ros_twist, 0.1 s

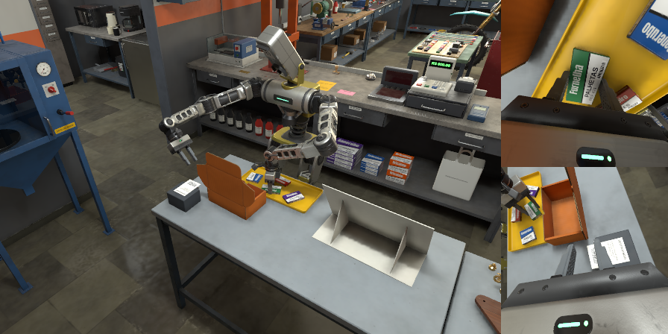R 599 -192 1002, -1 70 -72, 100 2 0, 34. L 346 102 819, 0 0 -100, -90 -44 0, 54. Base. Camera 1460 919 1883, -63 -54 -56, -64 77 -3

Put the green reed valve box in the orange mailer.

right_twist: {linear: {x: 0.000, y: 0.000, z: 0.000}, angular: {x: 0.00, y: 0.00, z: 0.00}}
right_gripper: {position: 0.034}
left_twist: {linear: {x: 0.000, y: 0.002, z: 0.030}, angular: {x: 0.00, y: 0.00, z: 0.00}}
left_gripper: {position: 0.051}
cmd_vel: {linear: {x: 0.000, y: 0.000}, angular: {z: 0.00}}
